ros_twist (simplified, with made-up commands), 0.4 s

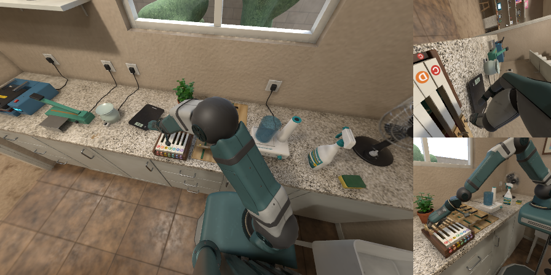R 456 537 119, 57 5 -82, 0 100 6, 11, tips 15 28 124, 16 64 125, 7 44 69. Base. Head 10 56. Camera 10 185 757, 55 10 -83, 17 -98 0

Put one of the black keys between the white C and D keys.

twist: {linear: {x: -0.002, y: 0.001, z: 0.023}, angular: {x: 0.00, y: 0.00, z: 0.00}}
gripper: {position: 0.009}
thumb: {thumb_x: 0.000, thumb_y: 0.000, thumb_z: 0.000}
index: {index_x: 0.000, index_y: 0.000, index_z: 0.000}
middle: {middle_x: 0.000, middle_y: -0.002, middle_z: 0.008}
cmd_vel: {linear: {x: 0.000, y: 0.000}, angular: {z: 0.000}}
head: {pan: 0.00, tilt: 0.00}
